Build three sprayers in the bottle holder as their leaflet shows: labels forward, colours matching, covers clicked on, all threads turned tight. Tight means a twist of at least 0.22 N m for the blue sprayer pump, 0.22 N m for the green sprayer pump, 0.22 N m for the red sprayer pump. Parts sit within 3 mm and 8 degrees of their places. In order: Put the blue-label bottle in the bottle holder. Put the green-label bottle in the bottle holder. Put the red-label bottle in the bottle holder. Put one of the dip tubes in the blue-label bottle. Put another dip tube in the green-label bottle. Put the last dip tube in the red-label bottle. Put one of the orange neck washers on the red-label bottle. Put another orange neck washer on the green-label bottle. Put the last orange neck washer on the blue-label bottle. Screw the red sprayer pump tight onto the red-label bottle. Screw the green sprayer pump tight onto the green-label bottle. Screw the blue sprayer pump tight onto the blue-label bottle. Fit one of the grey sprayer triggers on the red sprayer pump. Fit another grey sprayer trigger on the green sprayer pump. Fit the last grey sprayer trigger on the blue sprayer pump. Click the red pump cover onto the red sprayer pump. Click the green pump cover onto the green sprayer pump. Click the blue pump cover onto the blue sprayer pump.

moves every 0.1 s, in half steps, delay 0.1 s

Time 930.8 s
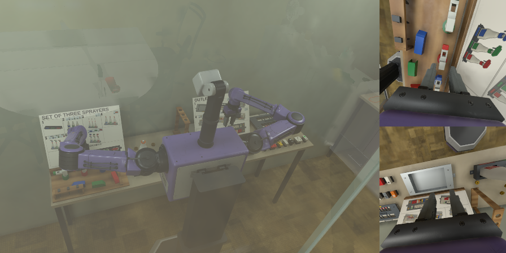C539 R592768592500600500407500462034e662714544 L392810530500600500462500593033e412718458

L503516499
L504530497
L504544497
L502546501
L500544500
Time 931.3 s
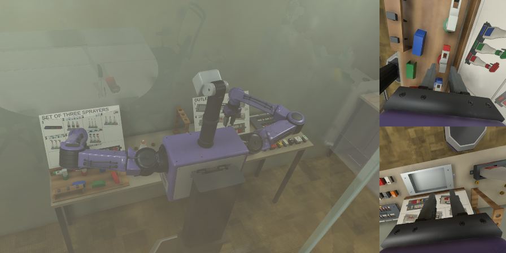C539 R592768592500600500407500462034e662714544 L392816530500600500462500593033e412718459

L500540500
L500526500
hold
hold
hold
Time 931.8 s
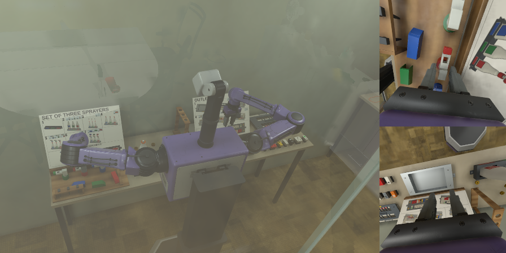C539 R592768592500600500407500462034e662714544 L392822530500600500462500593033e412719464

L500498500500500500467
hold
hold
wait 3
L501478498
L503454499
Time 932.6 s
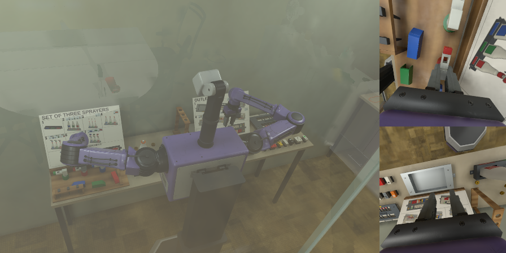C539 R592768592500600500407500462034e662714544 L392822530500600500462500593016e412719464

L512414504e501498451
L527390510
L559384520498496499500
L591396530498494499500
L615410539498494499500
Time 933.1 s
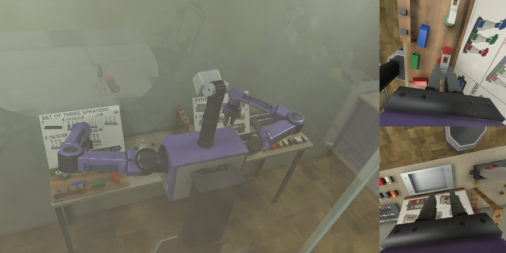C539 R592768592500600500407500462034e662714544 L398802532500600501461499592016e412718455

L626418544498494499500
L629422546498494499500
L630422544499492497500
L629422543501492498500e506452557
L629422543501492498500
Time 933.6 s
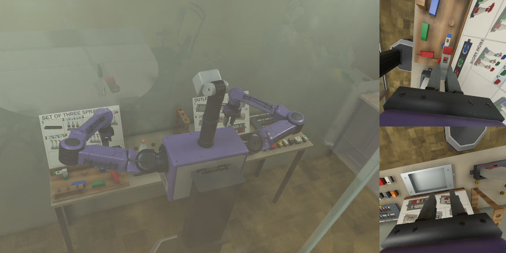C539 R592768592500600500407500462034e662714544 L425785541499600500456500590016e413712460

L630424544498494499500
L630424544498494499500
L634428546498494499500
L637434545501492498500e544430587
L640446547501492498500e555436593
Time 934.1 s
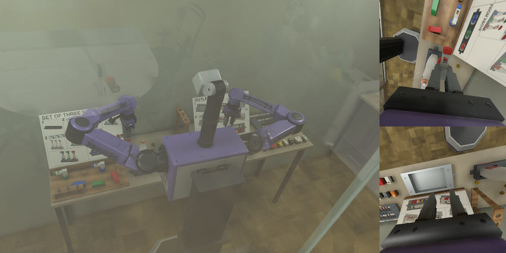C539 R592768592500600500407500462034e661714544 L453768551499600500452500588016e417697475

L643458546501492498500e564444597
L646474548499492497500e577450602
L650486550499492497500e585460604
L652496551501492498500e593470602
L652498551501492498500e601478596
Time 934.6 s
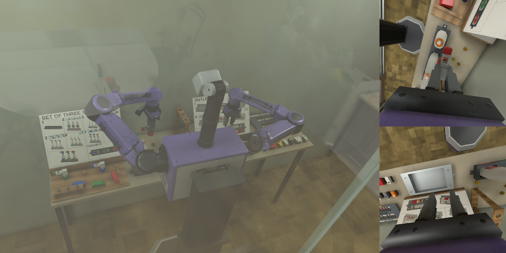C539 R592768592500600500407500462034e662714544 L484761562499600499446500584016e432684497

L652500551501492498500e608486591
L650498550501492498500e612494582
L648500549501492498500e614502574
L639500545502492496500e611508564
L615500536502494496500e593512547
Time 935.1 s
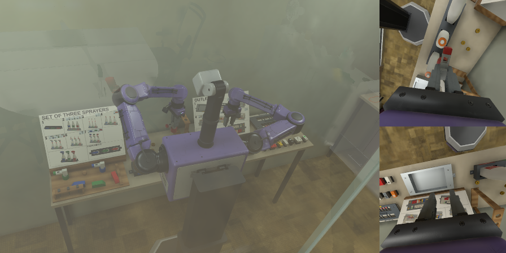C539 R592768592500600500407500462034e662714544 L516760573498600499441500581016e456681516

L582500525e567512531
L547500514501496498500
L520500506501498498500
hold
hold
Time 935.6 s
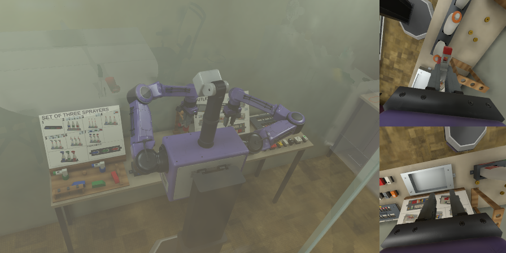C539 R593768592500600500407500462034e662714544 L529760577500600500439500579016e470683523

hold
L508506489
L516510479
L518512475
L512512482
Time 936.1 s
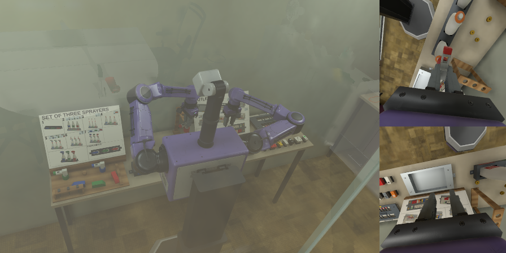C539 R592768592500600500407500462034e662714544 L531762575500600500439500579016e470683523

L507512490
L502514496
L500514500
L500514500
L501516498
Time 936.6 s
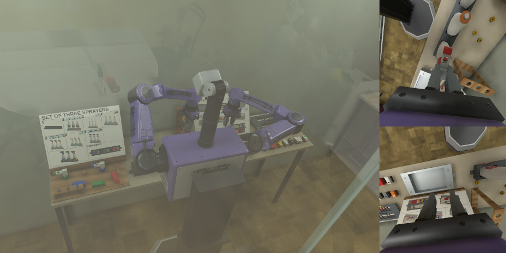C539 R592768592500600500407500462034e662714544 L532765573500600500439500579016e471683523

L501520498
L498524499
L498524499
L498520499
hold
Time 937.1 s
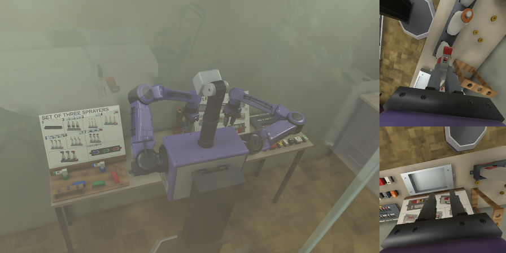C539 R592768592500600500407500462034e662714544 L532767573500600501439499579016e471683524

hold
hold
L498506499e495510504
L498496499
L497494501
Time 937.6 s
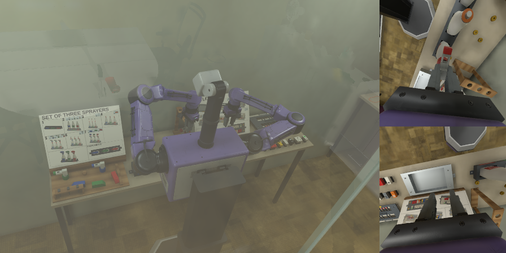C539 R593768591500600500407500462034e662714544 L532767573500600501439499579016e471683524

hold
hold
L501500498
L501506498
L500512500
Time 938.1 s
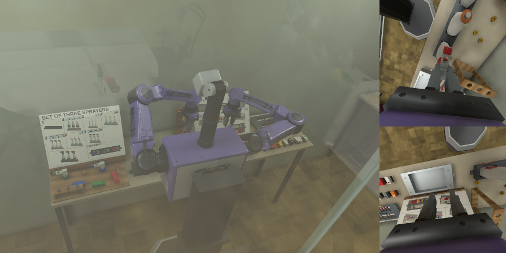C539 R592768592500600500407500462034e662714544 L532767573500600500439500579016e470684524

L498516499
L498516499
L498512499
hold
L500502500
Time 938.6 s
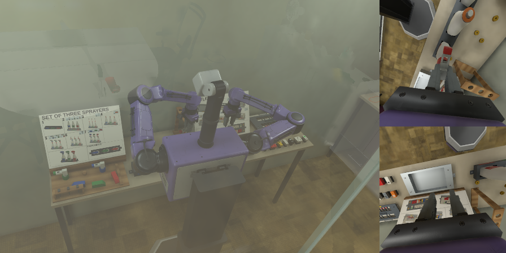C539 R592768592500600500407500462034e662714544 L532769573500600500439500579016e471685524

hold
hold
L500502500500524500500
L500502500500552500500
L500502500500590500500e475536514
L500502500502618501500
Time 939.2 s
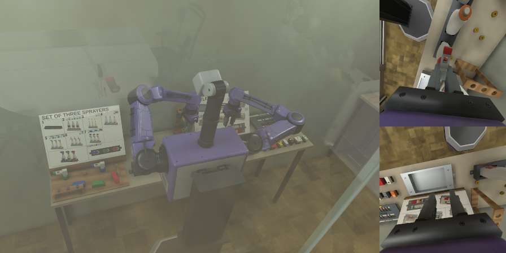C539 R593768592500600500407500462034e662714544 L532769573500600499449500586016e470686525

L500502500500636500500e466556518
L500502500500644500500
L500502500500644500500e472560515
L501502498500644500500
L501502498501644498500e476566512
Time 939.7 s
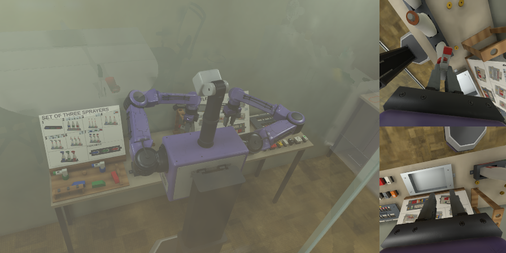C539 R592768592500600500407500462034e662714544 L532770573499600500543500590016e464697528

L501502498499646497500
L500502500498646499500e484566509
L500502500498646499500
L501502498498644499500e492564507
L501502498498644499500
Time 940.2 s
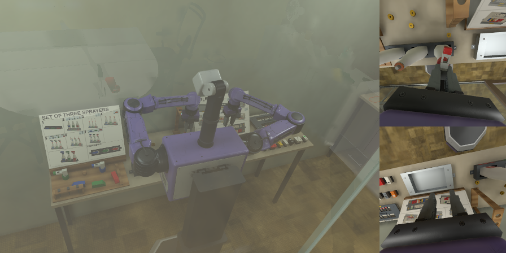C539 R592768592500600500407500462034e662714544 L532770573499600501600501503016e460710531

L501502498498644499500
L500502500498646499500e502556501
L500502500498644499500
L500502500498638499500e506560501
L500502500498616499500
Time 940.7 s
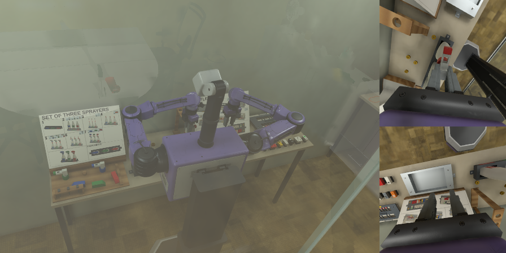C539 R592768592500600500407500462034e662714544 L532770573500600501548501412016e460722531

L501502498498588499500
L501502498500550500500
L501502498500522500500
hold
hold
